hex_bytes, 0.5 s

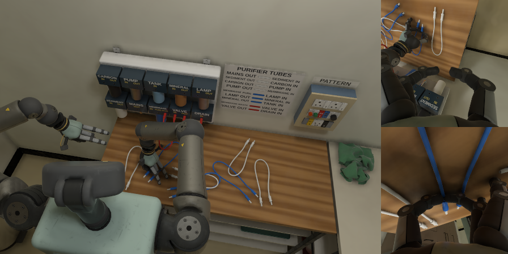R -184 1326 625, -4 96 -26, 83 -11 -54, 0, tips 0 -11 128, 23 89 139, 0 7 129, -23 79 144. L -427 1077 655, 39 92 8, -92 37 15, 17, tips 0 18 129, 23 -102 129, 0 -17 130, -23 -102 129. Base. Camera 1329, 1 83 56, 100 -2 0

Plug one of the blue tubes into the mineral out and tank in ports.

7988016A5800800800FFF80080E7F58007ED80A8007F27F38008008008027E9825844862752C8F8008497FF8008008008007BB801800800800800800800
